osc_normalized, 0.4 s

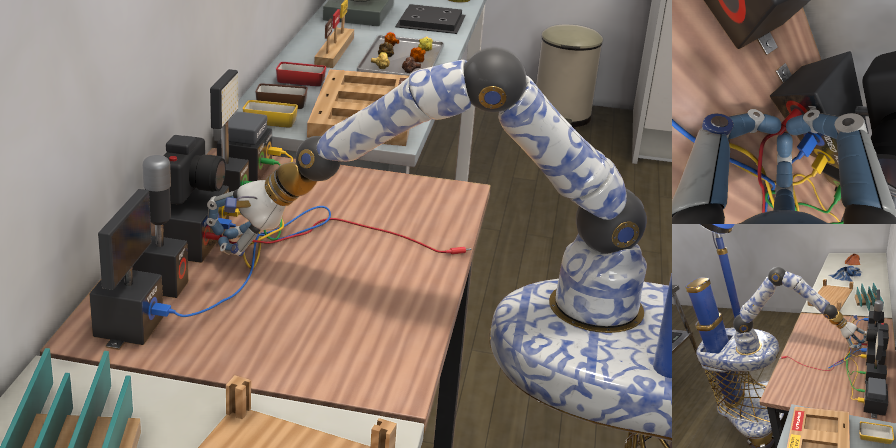R 714 67 43, 69 -3 -72, 35 -86 37, 9, tips 0 -13 132, 10 6 131, -11 7 131. Base. Camera 133 1695 989, 20 -86 -47, -97 -24 3

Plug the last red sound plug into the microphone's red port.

[-0.031, 0.002, 0.012, 0.000, 0.000, 0.000, 0.68, 0.000, -0.004, -0.008, 0.000, 0.000, 0.000, -0.001, 0.000, 0.006, -0.002, 0.000, 0.001]
